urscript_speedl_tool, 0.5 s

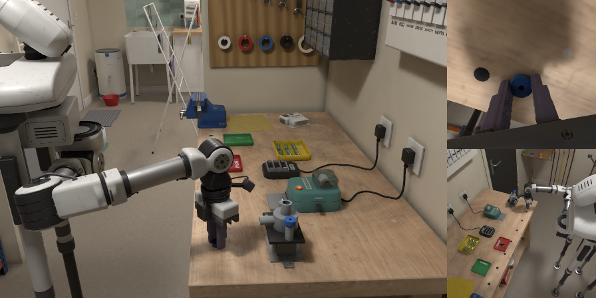R -22 580 821, 0 100 0, 62 0 -79, 23. Base. Camera 597, 0 38 92, 100 1 0

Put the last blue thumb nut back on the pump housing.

speedl(in_tool([0.012, 0.005, -0.108, 0.00, 0.00, -0.80]), a=5)
rq_move(254)
set_base([0.000, 0.000, 0.000])
